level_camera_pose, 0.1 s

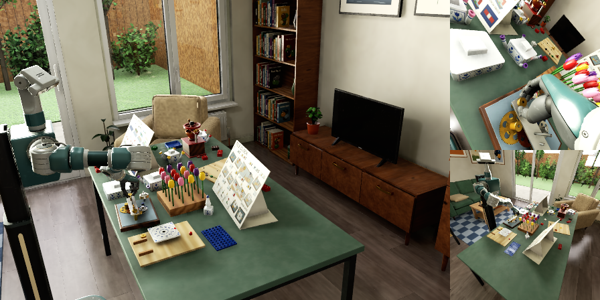R -509 943 1752, -2 100 0, 58 1 81, 16, tips 14 32 124, 24 63 125, 6 62 125, -10 40 64, -21 39 57. Base. Camera 1787, -1 38 92, 100 4 0
R373736688498600500558501581016t500500500i500500500m500500500r500500500l500500500 B500500500

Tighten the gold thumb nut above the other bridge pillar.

R373736688498600501591501542000t502513496i499495498m500495498r500500497l501501498
